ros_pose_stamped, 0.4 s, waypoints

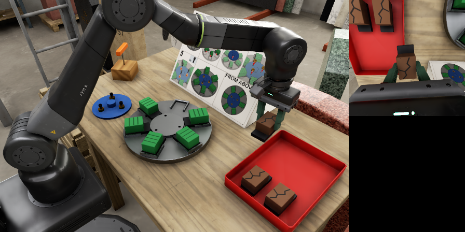R 612 -325 114, 0 1 -100, -12 99 1, 44. Base. Camera 67 -642 631, 44 63 -64, 79 -61 -6
pose: {position: {x: 0.6119, y: -0.3249, z: 0.1137}, orientation: {x: 0.061, y: -0.998, z: -0.003, w: 0.002}}
gripper: {position: 0.0436}
base: {forward: 0.0000, left: 0.0000, turn_left: 0.000}

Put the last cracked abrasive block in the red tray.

pose: {position: {x: 0.6273, y: -0.3880, z: 0.0928}, orientation: {x: 0.022, y: -1.000, z: -0.002, w: 0.003}}
gripper: {position: 0.0337}
base: {forward: -0.0001, left: 0.0002, turn_left: 0.000}
